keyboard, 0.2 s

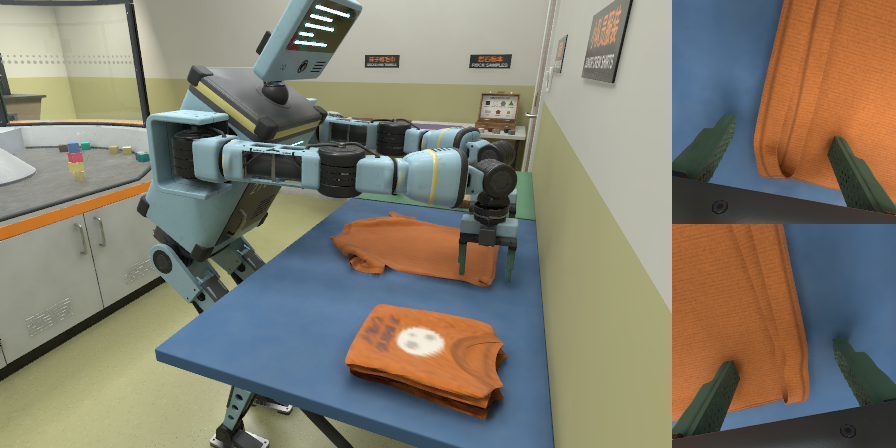R 326 420 821, 3 100 -3, 93 -4 -38, 83. L 414 418 1039, 6 100 -1, -93 6 37, 82. Base. Camera 439, 0 35 94, 100 0 0

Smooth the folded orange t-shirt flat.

R> a3 r7 s1 x4 L> a2 r7 w2 x2
